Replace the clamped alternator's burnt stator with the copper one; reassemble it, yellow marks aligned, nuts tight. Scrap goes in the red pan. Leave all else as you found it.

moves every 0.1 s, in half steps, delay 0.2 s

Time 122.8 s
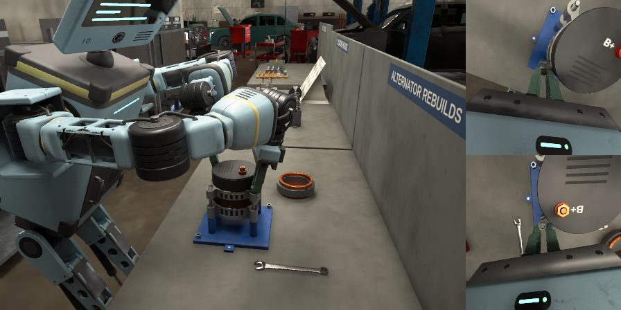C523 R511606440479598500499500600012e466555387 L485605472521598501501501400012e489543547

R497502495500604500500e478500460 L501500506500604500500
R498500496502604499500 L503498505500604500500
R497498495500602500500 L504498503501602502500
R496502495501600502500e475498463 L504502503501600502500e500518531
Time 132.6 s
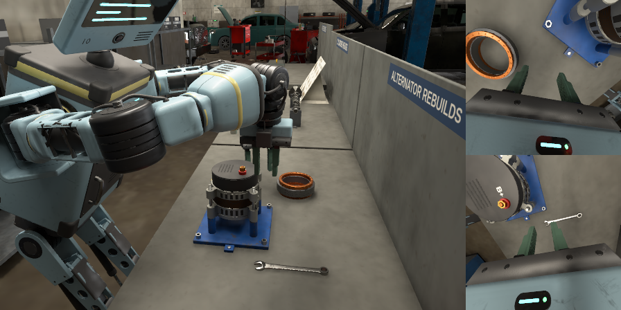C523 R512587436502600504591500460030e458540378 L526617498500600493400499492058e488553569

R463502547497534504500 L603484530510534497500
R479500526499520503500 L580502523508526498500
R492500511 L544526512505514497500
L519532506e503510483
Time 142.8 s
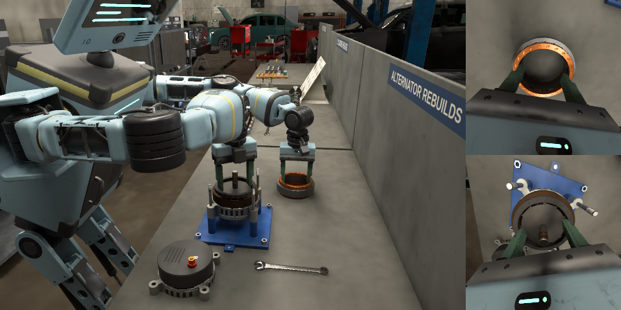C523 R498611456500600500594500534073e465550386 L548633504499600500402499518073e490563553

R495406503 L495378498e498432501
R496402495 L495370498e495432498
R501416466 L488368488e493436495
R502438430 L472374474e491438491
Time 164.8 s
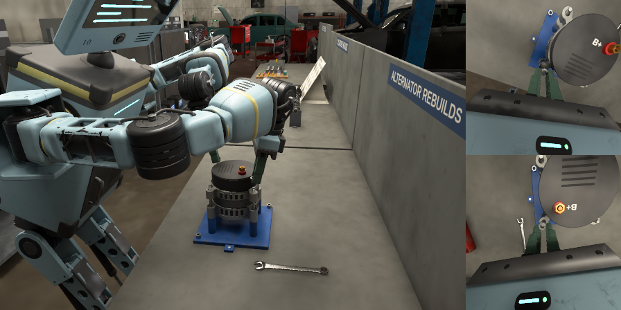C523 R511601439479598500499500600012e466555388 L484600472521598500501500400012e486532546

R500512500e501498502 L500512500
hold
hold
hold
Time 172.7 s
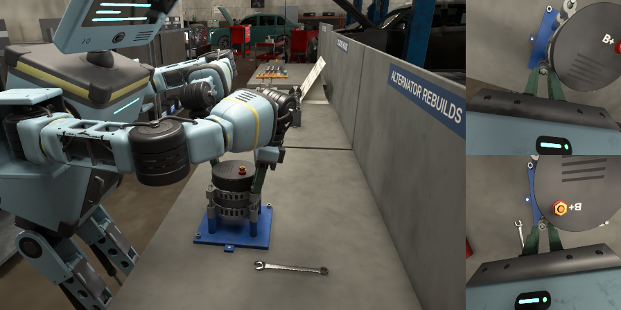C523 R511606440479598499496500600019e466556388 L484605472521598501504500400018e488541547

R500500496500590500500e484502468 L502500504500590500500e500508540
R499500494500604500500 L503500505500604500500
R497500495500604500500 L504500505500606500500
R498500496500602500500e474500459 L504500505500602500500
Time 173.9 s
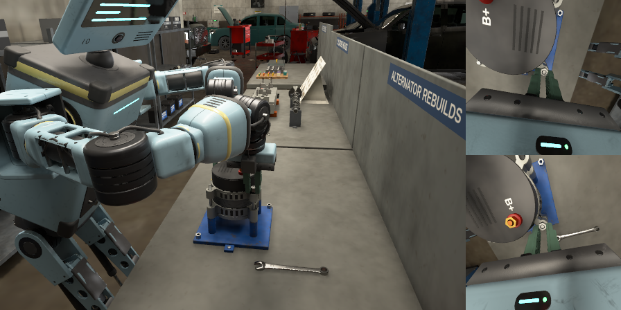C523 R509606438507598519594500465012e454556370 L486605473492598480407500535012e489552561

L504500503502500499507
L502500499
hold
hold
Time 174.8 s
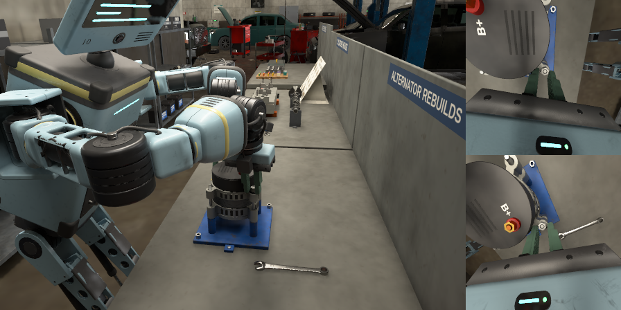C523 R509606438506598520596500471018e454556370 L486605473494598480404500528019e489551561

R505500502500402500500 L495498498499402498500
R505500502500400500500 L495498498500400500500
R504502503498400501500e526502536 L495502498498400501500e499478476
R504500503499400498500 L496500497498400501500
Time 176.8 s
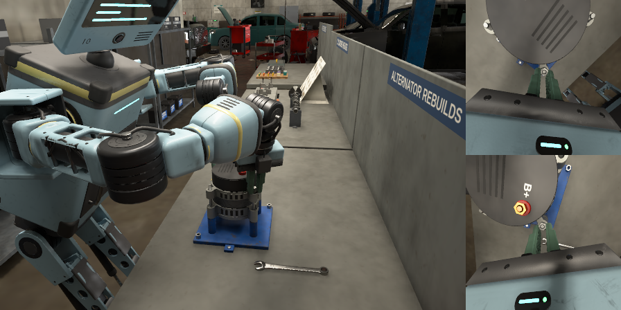C523 R510606438497598520599500511012e456557373 L486605473502598479401500489012e489549562

R498500501500572500500 L504500498500572500500
R500500500500534500510 L502500499500532500510
R502500499500484500507 L500500500499482498507e498486501
R504500500500436500500 L498500501499436498500
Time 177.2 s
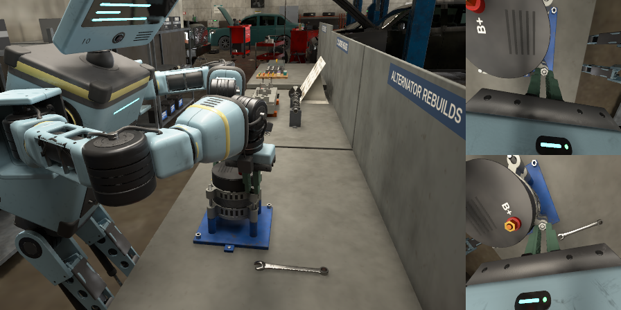C523 R509606438508598519592500461012e454556370 L486605473491598481408499539020e489553561

R504502500500408500500e516504519 L496500502500410500500
R504502500500400500500 L496502500500402500500
R504500500500402500500 L495500498500402500500
R504500503500402500500 L495500498500400500500
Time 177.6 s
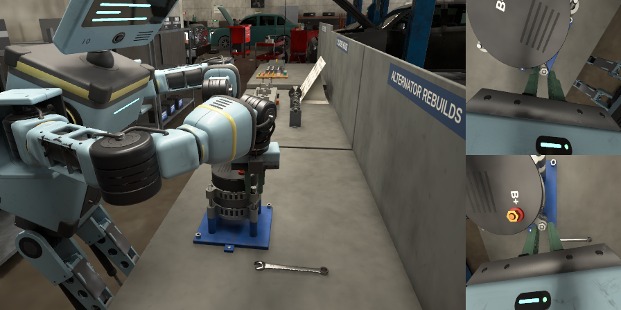C523 R510606438496598520598500519019e457557373 L485605473504598479402500482019e489548562

R504498505500400500500e525496537 L496500497500400500500e499474470
R504500503500400500500 L496500497500400500500
R502500504499398498500 L498498496498396501500
R500502504499394498500e521496539 L497500495498394501500e502484454
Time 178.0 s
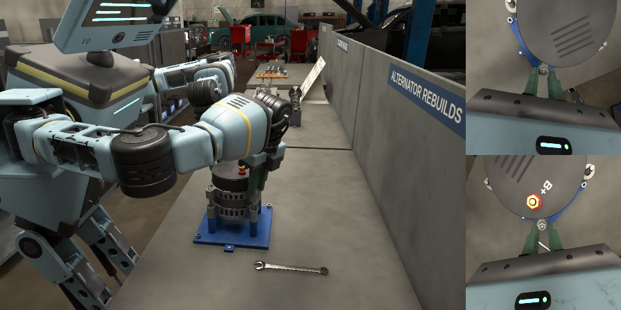C523 R511606439483598513560500580019e462557381 L484605472517598488440500420019e489543555

R503500505500398500500 L499500494500398500500
R502498504500432500500 L498500496500432500500
R501500502500478500481 L500500500500478500481
R499500498500536500500 L502500504500536500500
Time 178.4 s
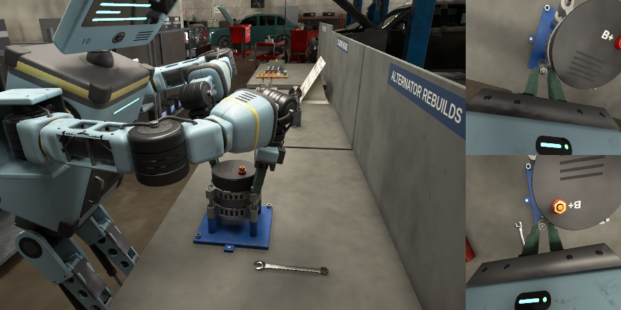C523 R511606440479598499497500600019e466557388 L484605471521598501503500400019e488541546

R500500496500584500500e486500471 L502500504500582500500e501506539
R498500496500604500500 L502500504500604500500
R498500496500604500500 L504500503500606500500
R496500497500600500500e476500460 L504500503500602500500e498516541
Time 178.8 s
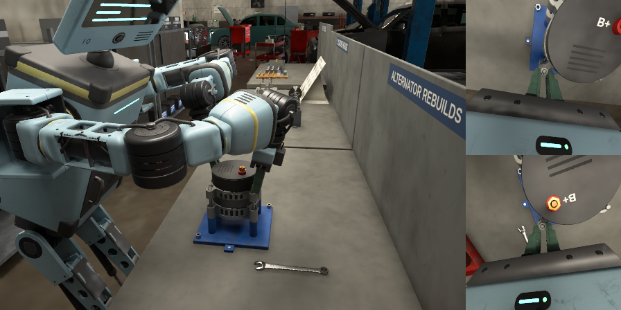C523 R511606439481598509544500590012e464557383 L484605472519598491456500410012e489543553

R496502497500600500500 L504500503500600500500
R496502497500598500500 L504500500500598500500
R497502499500598500500e475494468 L504500500500598500500
R496502500500598500500 L504500500500600500500
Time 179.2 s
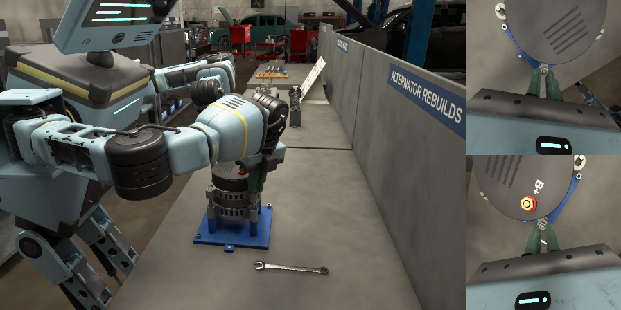C523 R510606438492598519593500536012e458557375 L485605473507598481407500464012e489547561

R496502502502598499500 L505500497500598500500
R496502502502588499500 L504500498500586500500e503514492
R498502501500550500500 L501500497500550500500
R503502501500502500510 L499500498500504500510
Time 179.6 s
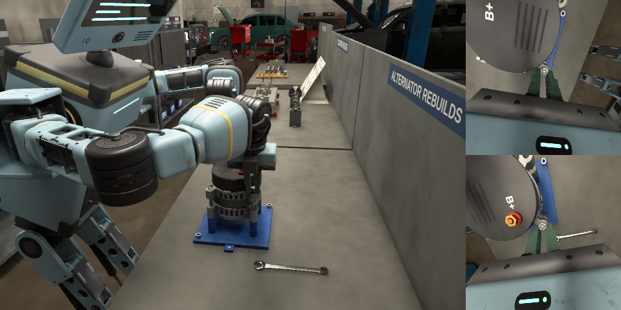C523 R509606438507598520594500467012e454556370 L486605473493598481405500533012e489551561

R504502500500452500507e505500506 L497500499500454500507
R506502499500418500500 L496502500500416500500
R504500500500404500500 L496500500499404498500e497476504
R505500502500402500500 L496500500499402498500
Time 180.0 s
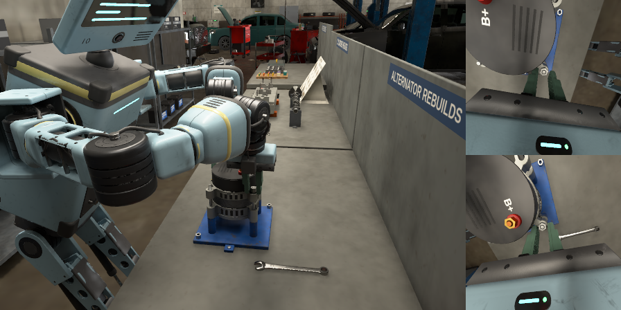C523 R510606438502598521600500493019e455556371 L486605473498598480400500507019e489550562

R505498502498402501500e526500534 L495500498498402501500
R504498503498400501500 L496500497498400501500e499476476
R504500503500400500500 L496500497500398500500
R504500503502398499500 L496498495500398500500
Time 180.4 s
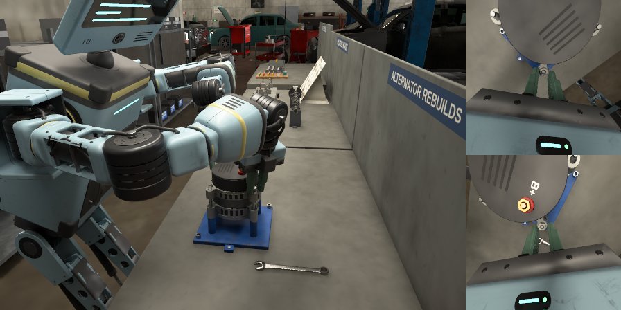C523 R511606439487598516579501562019e461557378 L485605473513598483421500439019e489545558

R502502504500396500500e520498537 L497502495499396503500e498482454
R503500505499394498500 L500500496498394501500
R502500504499416498500 L498498496500416500500
R499500503500458500500 L499500498500458500500
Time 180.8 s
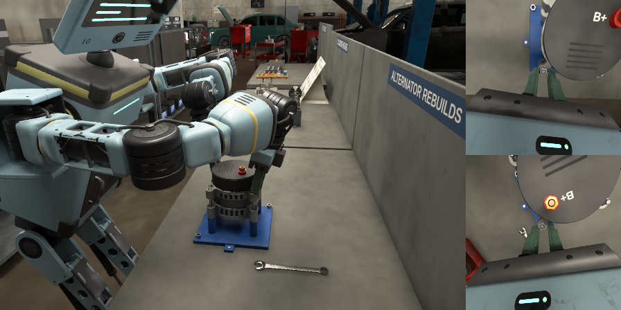C523 R511606440479598503513500599019e465557386 L484605472521598497487500401019e488541549

R499500498500514500481 L500500500500514500481
R499500498500568500500e489498477 L502500504500566500500e499504530
R500500496500598500500 L502500504500598500500
R498500496500604500500 L502500504500606500500
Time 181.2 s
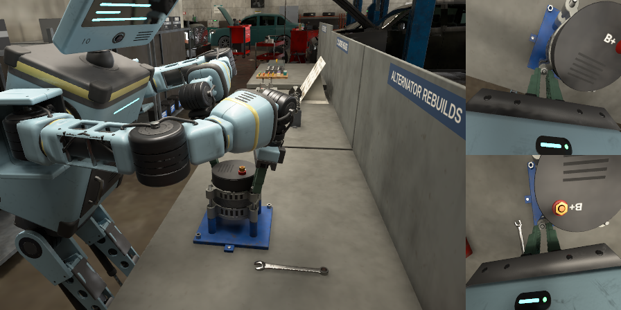C523 R511606439480598505527500596012e465557386 L484605472520598495473500404012e488541549

R498500496500602500500e476500460 L504500503500604500500e501518544
R496500497502600499500 L504500503500600500500
R496500497502598499500 L504500500500598500500
R497500499500598500500e475496468 L504502500500598500500e500520522
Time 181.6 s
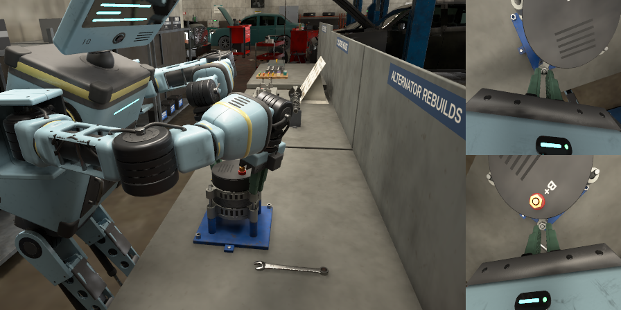C523 R510606438488598517581500559012e460557377 L485605473512598483419500441012e489545559

R497502499500598500500 L504502500500600500500
R496502500500598500500 L504502498500600500500
R496502502500596500500e483488479 L504502498500596500500
R498502501502566499500 L503502496500566500500
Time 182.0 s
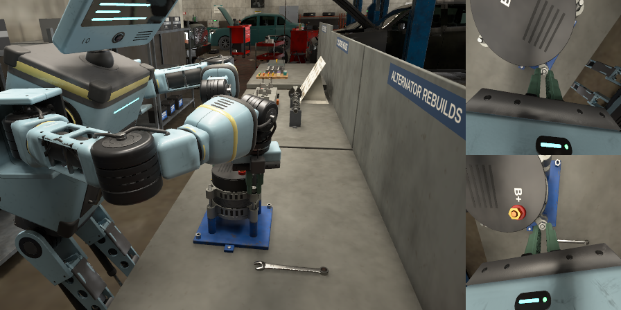C523 R509606438502598520599500490012e455557371 L486605473498598480401500511012e489550562

R500502500502526499510 L501502497500526500510
R502500499500506500507 L499500498500506500507
hold
R499500503
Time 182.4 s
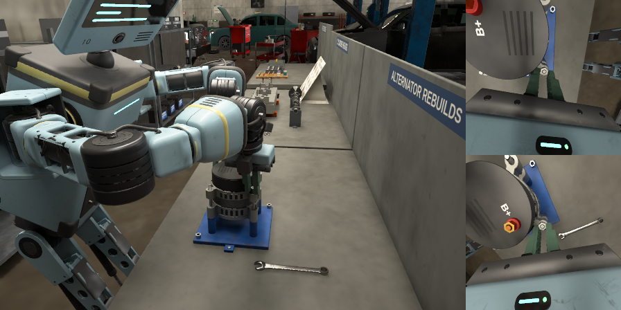C523 R509606438508598519592500461021e454555369 L486605473492598481408500540019e489552561

hold
hold
R502500499501458502500 L498500501500458500500e497486508
R504500498501418502500 L498500501500416500500
R504502500500404500500 L496500502500402500500
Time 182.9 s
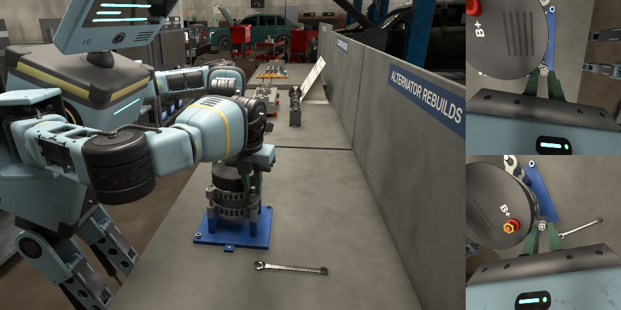C523 R509606438505598520596500472019e454555370 L486605473494598480404500528019e489551561

R504502500500402500500 L496502500498400501500e497476490
R505500502500402500500 L495500498498402501500
R504498503501400497500e522498532 L496498497500402500500
R504500503501400497500 L496500495500400500500
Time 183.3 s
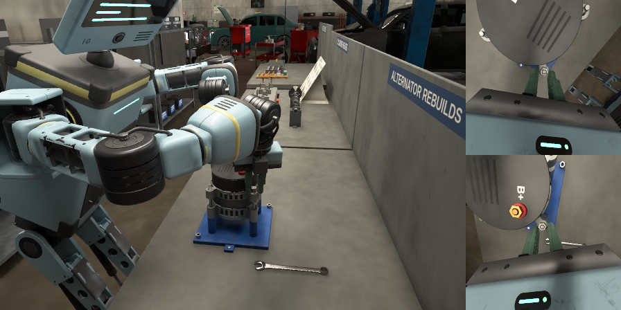C523 R510606438490598519590501543019e459558376 L485605473509598481410500457019e489546560

R504500503500398500500 L496500495500398500500e500480458
R503502505500396500500 L496502495498396501500
R503500505499396498500e520492537 L500498496498394501500e497480453
R500500504499410498500 L500500496500408500500
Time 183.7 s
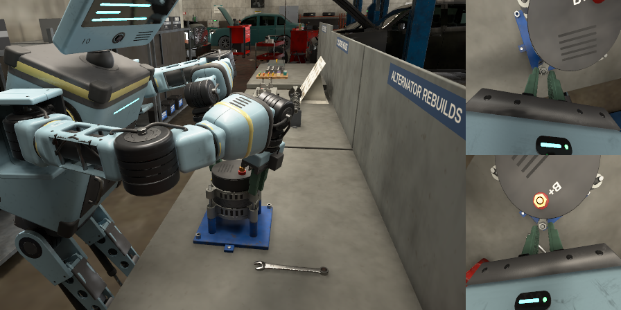C523 R511606439481598510545500589019e464558384 L484605472519598491455500411019e489542552

R501498502500448500500 L499500498500450500500
R500500500500500500481 L500500500500502500481
R499500498500556500500 L502500504500556500500
R499502494500594500500e482502467 L500500504500592500500e503512543
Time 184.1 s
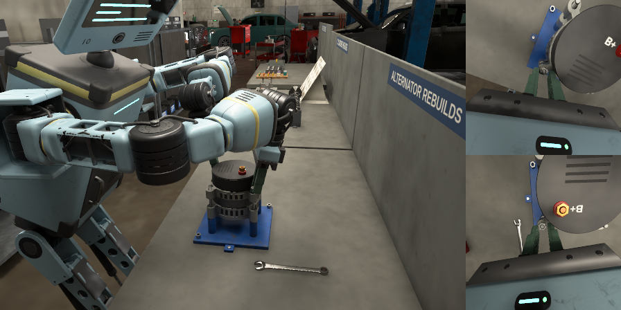C523 R511606440479598499496500600019e466557388 L484605472521598501504500400019e488540547

R497502495500606500500 L502500504500604500500
R497502495500604500500 L502500504500604500500
R498502496500600500500e476500460 L502502504500602500500e499518538
R496502497500598500500 L504502503500600500500
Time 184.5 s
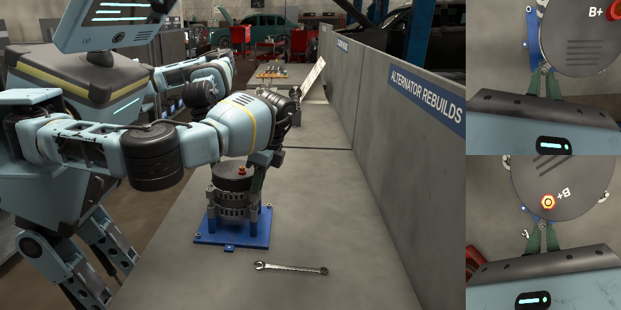C523 R511606439484598514566500575012e462558380 L485605473516598486435500424012e489544556

R496502497500598500500 L504502503500598500500
R496502497500598500500e475494468 L505502502502598499500
R496502500500598500500 L504502500502598499500
R496502500500598500500 L504502500502598499500
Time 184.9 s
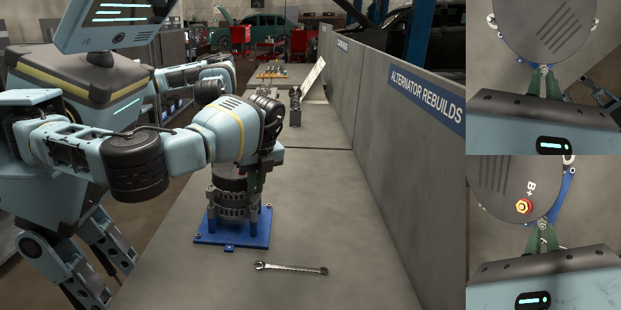C523 R510606438497598520599500512012e456557372 L486605473502598479401500488012e489548562

R497502499502574499500 L504502500500574500500
R500502500503534501510e496492495 L502502499500534500510
R502502499501482502507 L500502500502482499507
R504500498500436500500 L498500501502434499500
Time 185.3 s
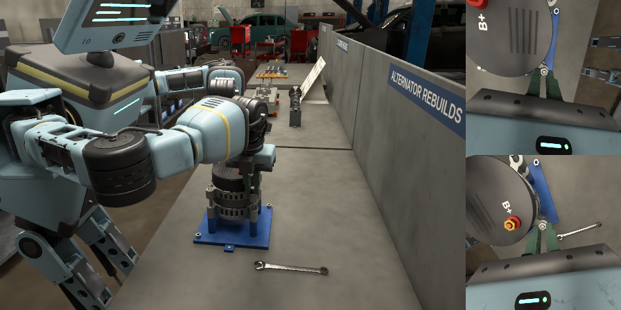C523 R509606438508598520592500461014e454555369 L486605473491598480408500539020e489552561

R504500500499408498500 L498500501500408500500
R505500502499402498500e522504527 L496500500499402498500
R504500503500400500500 L496500500500402500500
R504498503500400500500 L495498498500402500500
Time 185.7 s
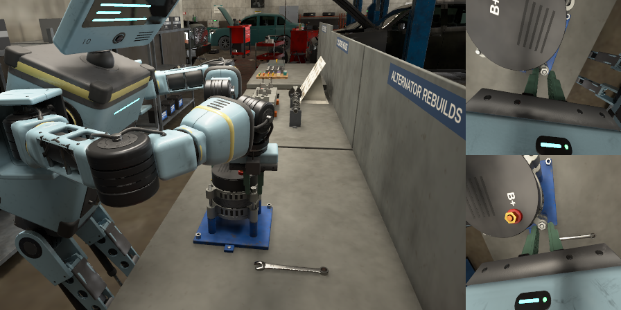C523 R510606438498598521600500509019e457557373 L486606473502598479400500490019e489549561

R504502503500402500500e525500537 L496500495500402500500
R504500503499400498500 L497500495500398500500
R504498503499398498500 L496500497498398501500e499480456
R503500505500396500500 L498500496498396501500
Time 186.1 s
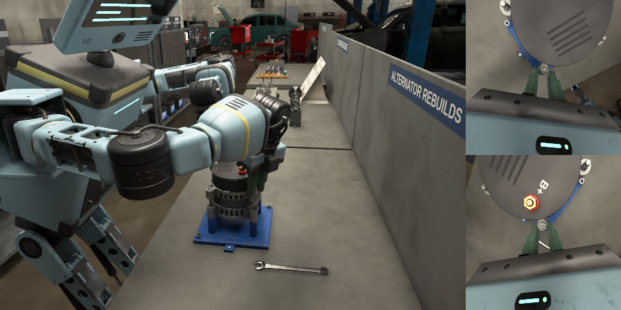C523 R511606439483598513560500580019e462557381 L485605472517598488441500420019e489545555

R503500505500398500500e517492534 L500498496500398500500
R502500504499434498500 L498500496500432500500
R500500500499478498481 L499500498500478500481
R498502496500536500500 L501502502500536500500
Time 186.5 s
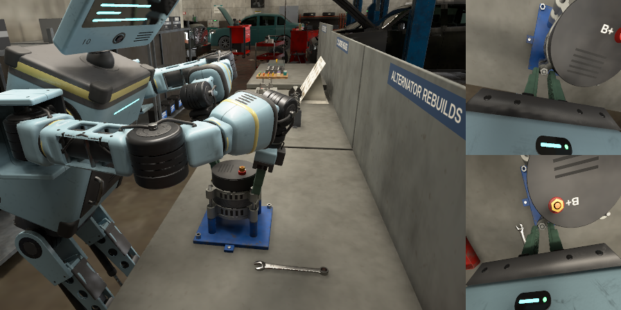C523 R511606440479598500500500600019e466556388 L484605472521598500500500400019e489542547

R500500496500582500500 L502500504500582500500e501504539
R497500495500602500500 L502500504500602500500
R497500495500604500500e475500459 L502500504500604500500
R496500497501602502500 L504500503500602500500
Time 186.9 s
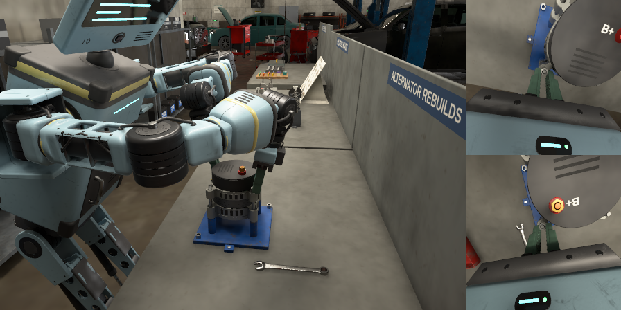C523 R511606439481598507534500594012e463557383 L484605472519598493466500406012e489544553

R496502497501600502500 L504500503500600500500
R496502497500598500500e475496463 L504502500500598500500e498518528
R496502497500598500500 L504502500500598500500
R496502500500598500500 L504502500500600500500
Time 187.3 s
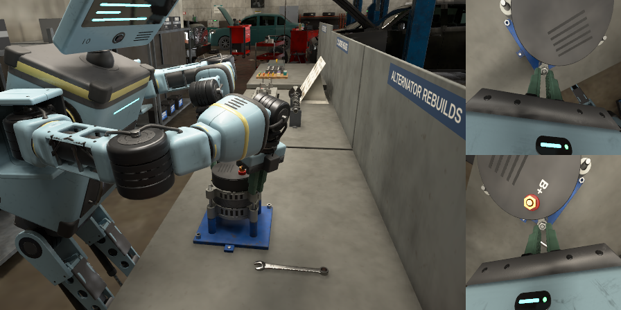C523 R510606438492598519593500536012e458557375 L485605473507598481407500463012e489548561

R496502500500598500500e479492475 L505502497500600500500
R496502500503586501500 L504502498500586500500
R498502501503550501500 L502502499499550498500
R502502499500504500510 L499502498500504500510
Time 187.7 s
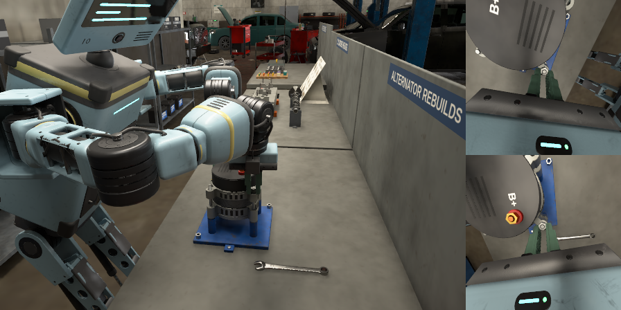C523 R509606438507598520595500468012e454556370 L486605473493598481405500532012e489553561

R504502500500456500507 L497502499500456500507e498486505
R504500500500424500500 L497500499499422498500
R503498501500410500500e520502523 L497498499499410498500
R504500503500408500500 L496500497500408500500
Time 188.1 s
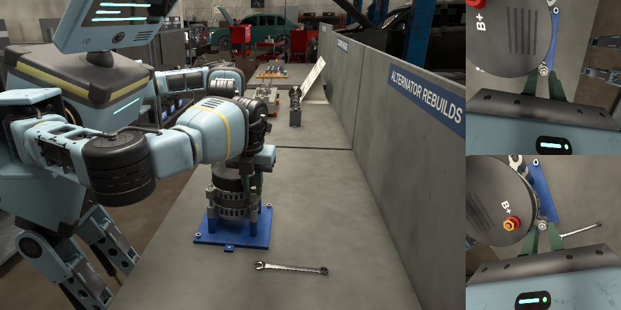C523 R509607438504598521598500482019e455557371 L486606473496598480401500517022e489551562

R504500503500408500500 L496500497500408500500
R502500504500418500500 L499498498500420500500e499478480
R499498503500452500500 L499498498498454501500
R498498501500498500481 L502500499498496501481
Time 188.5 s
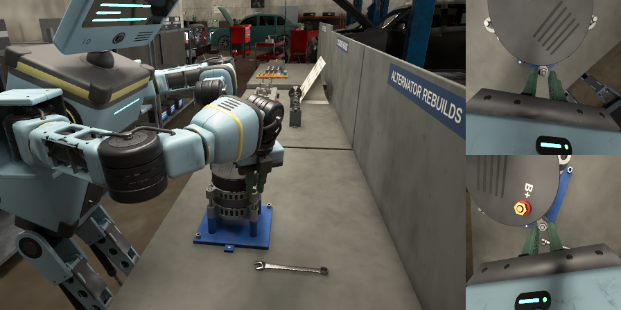C523 R510606439490598519588500548019e460558377 L485606472510598482412500452019e489547559

R500500500499548498500e488492484 L500502500501546502500
R499500498499584498500 L503502501500584500500
R499500498500600500500 L503502501500600500500
R499500498501590502500e482492477 L502502499500590500500
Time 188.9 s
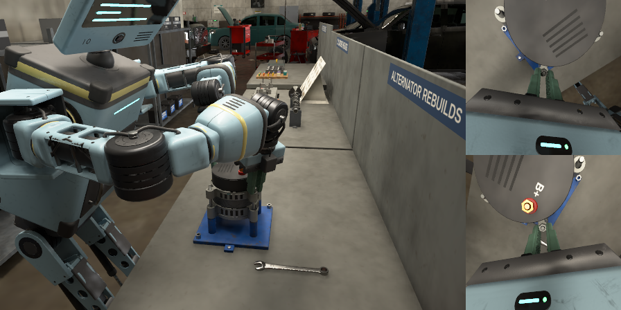C523 R510606439494598520596500529012e458557374 L486605472506598480404500471012e489548561

R499500498500550500500 L500502500500550500500
R502500499500504500510 L500500500500504500510
R502500499500456500507 L500500500500456500507e498482496
R502500499500424500500 L497500499500424500500
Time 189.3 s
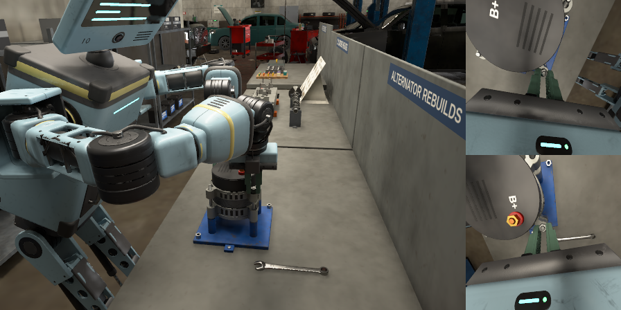C523 R509606439502598521600500491013e455556371 L486605472498598479400500509014e489551561

R501500502500410500500 L497500499500410500500
R503500501500408500500e521500530 L497500499500408500500
R503500501500408500500 L500500500500408500500
R501500502499420498500 L499500498500420500500
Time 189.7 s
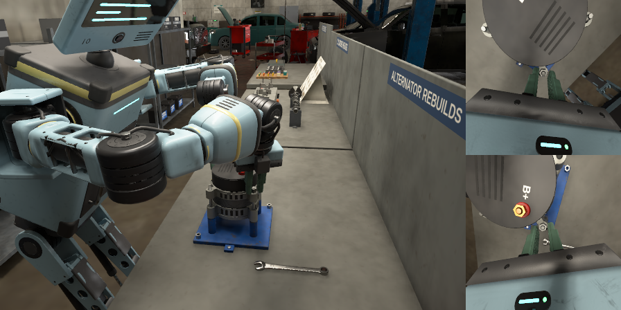C523 R510606439491598519590500543019e459557376 L485605472509598481410500457019e489547559

R501502502499454498500 L499500498500454500500
R500500500500496500481 L500498500500496500481
R499500498500544500500 L501500502500544500500e499504516
R499500498500578500500 L501500502500578500500
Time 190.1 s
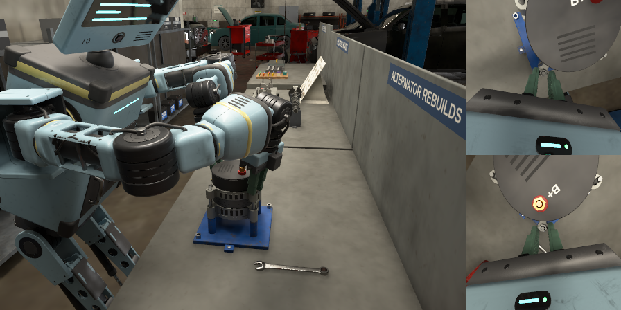C523 R510606439484598514564500577017e462557380 L485605472516598487436500423014e489545556

R499500498500590500500e478492468 L501500502500590500500
R499500498500592500500 L503500501500590500500
R497500499500592500500 L503500501500592500500
R499500498500580500500 L502500499500580500500e502514504
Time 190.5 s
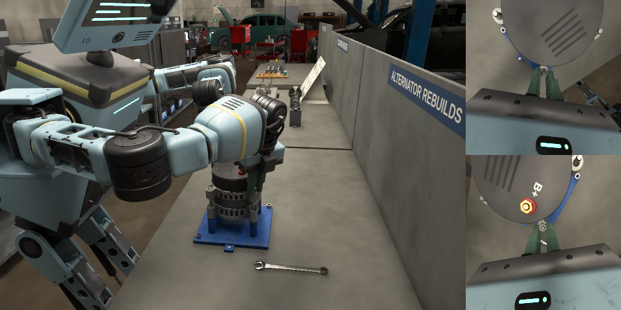C523 R510606439493598520594500533012e457557374 L485605472507598480406500466012e489548561

R500500500500546500500 L500500500500546500500
L500500500
R502500499500502500500 L500500500500502500500
hold
